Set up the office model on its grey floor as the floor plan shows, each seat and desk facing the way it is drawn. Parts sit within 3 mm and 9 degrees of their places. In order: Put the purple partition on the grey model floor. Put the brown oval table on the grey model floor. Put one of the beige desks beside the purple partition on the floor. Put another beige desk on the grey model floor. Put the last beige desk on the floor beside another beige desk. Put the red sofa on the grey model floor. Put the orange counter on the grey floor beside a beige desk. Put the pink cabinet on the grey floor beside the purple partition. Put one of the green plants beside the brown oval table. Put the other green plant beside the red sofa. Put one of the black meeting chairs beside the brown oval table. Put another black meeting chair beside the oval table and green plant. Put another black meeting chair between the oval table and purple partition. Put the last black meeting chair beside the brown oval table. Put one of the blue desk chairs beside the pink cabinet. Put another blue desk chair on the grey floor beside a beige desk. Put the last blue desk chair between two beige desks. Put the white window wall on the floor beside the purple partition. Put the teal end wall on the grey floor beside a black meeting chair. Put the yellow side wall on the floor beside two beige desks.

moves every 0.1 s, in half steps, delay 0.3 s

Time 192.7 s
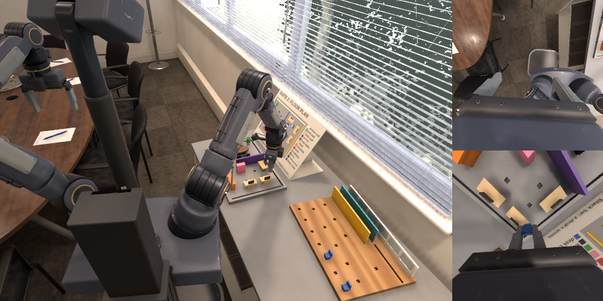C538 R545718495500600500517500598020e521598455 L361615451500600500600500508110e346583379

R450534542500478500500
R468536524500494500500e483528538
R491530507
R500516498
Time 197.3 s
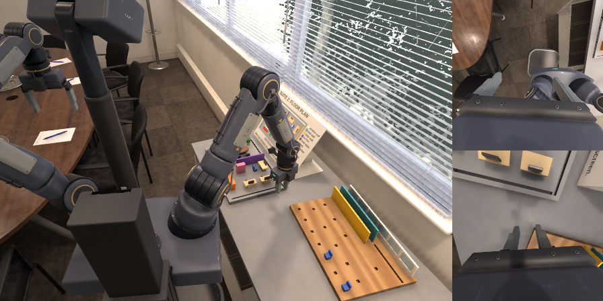C538 R557718454500600501589500545034e524590439 L361615451500600500600500508110e346583379

R543498407500590500500
R542500411500588500500
R543500409500588500500e527518498
R540498411500588500500
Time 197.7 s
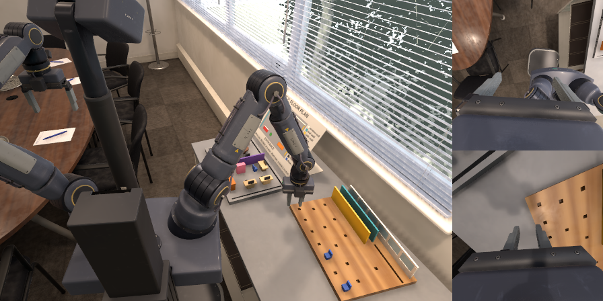C538 R567718434500600500597500477034e529591435 L361615451500600500600500508110e346583379

R543498407500588500500
R546500401500586500500
R548500400500578500500
R545504403498552500500
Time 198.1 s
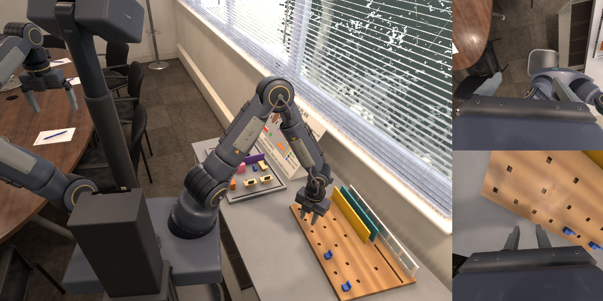C538 R576718414500600500561500421034e535595434 L361615451500600500600500508110e346583379

R538512414498526500500
R523520449
R509524481500502498500
R501516494500500498500
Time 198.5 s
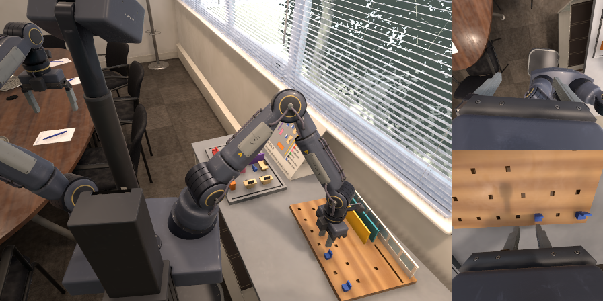C538 R585719396500600500525500403034e543602431 L361615450500600500600500508110e346583379

R498506498
hold
hold
hold
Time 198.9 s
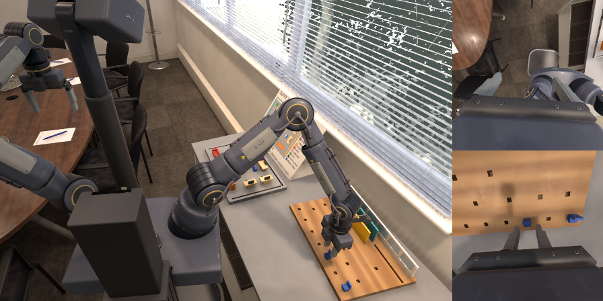C538 R587723391500600500523500403034e549607428 L361615450500600500600500508110e346583379

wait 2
R498512500
R498526502
R498534500e518528504
R500538500
R500532500
